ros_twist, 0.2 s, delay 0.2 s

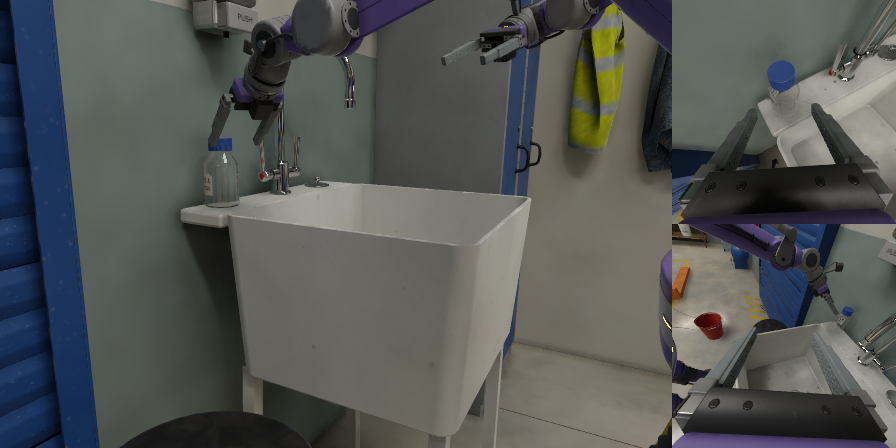R 400 -243 604, 38 84 -39, 92 -39 6, 80. L 768 -7 452, 68 -31 -67, -42 -91 0, 80. Camera 132 729 491, 48 -85 -21, -87 -49 1

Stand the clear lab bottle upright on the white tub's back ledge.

right_twist: {linear: {x: 0.000, y: 0.000, z: 0.000}, angular: {x: 0.00, y: 0.00, z: 0.00}}
right_gripper: {position: 0.080}
left_twist: {linear: {x: -0.028, y: 0.012, z: 0.025}, angular: {x: 0.00, y: 0.00, z: 0.00}}
left_gripper: {position: 0.080}
